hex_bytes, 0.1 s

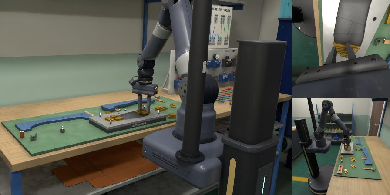R 5 388 1342, 0 100 0, -90 0 43, 32. Base. Camera 457, 1 24 97, 100 -4 0

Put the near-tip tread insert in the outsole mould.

80B80681A800800800D06800800800
